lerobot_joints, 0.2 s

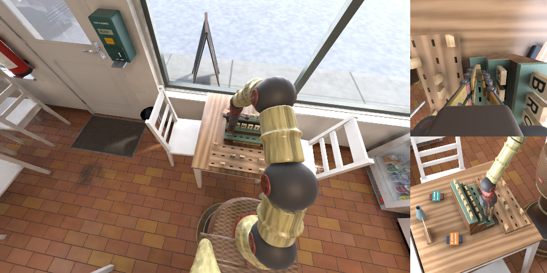R joints -12 34 31 79 0 36 -78, 643 131 864, -1 0 -100, 100 0 -1, 11. Torso joints 282. Base. Camera 46 205 1756, 50 9 -86, 18 -98 0
{"j1.pos": -11.9, "j2.pos": 34.3, "j3.pos": 30.6, "j4.pos": 79.1, "j5.pos": 0.3, "j6.pos": 36.2, "j7.pos": -78.5, "grip.pos": 8, "t1.pos": 281.6, "forward.pos": 0.0, "left.pos": 0.0, "turn_left.pos": 0.0}

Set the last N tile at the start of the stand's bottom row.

{"j1.pos": -12.0, "j2.pos": 34.7, "j3.pos": 30.7, "j4.pos": 78.8, "j5.pos": 0.3, "j6.pos": 35.9, "j7.pos": -78.4, "grip.pos": 0, "t1.pos": 281.6, "forward.pos": 0.0, "left.pos": 0.0, "turn_left.pos": 0.0}
